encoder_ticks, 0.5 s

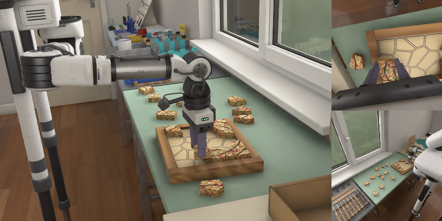R joints 101 96 -94 103 96 -85 -2, 564 -381 71, -1 1 -100, -6 100 1, 43. Torso joints 567. Base. Camera 321 -1262 542, 17 92 -37, 98 -21 -7
3199,3144,978,3221,3141,1081,2024,43,567,0,0,2048

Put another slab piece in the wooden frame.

3197,3122,958,3221,3115,1096,2027,41,567,0,0,2048
